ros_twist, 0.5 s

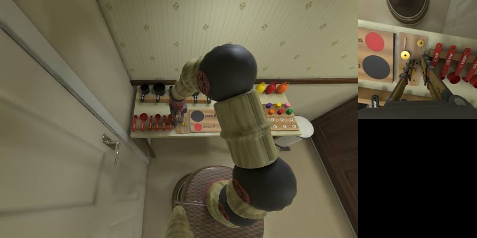R 459 242 33, -1 -1 -100, -31 95 0, 22. Camera 40 201 866, 46 4 -89, 10 -100 0

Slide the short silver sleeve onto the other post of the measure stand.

twist: {linear: {x: 0.000, y: 0.000, z: 0.005}, angular: {x: 0.00, y: 0.00, z: 0.00}}
gripper: {position: 0.010}
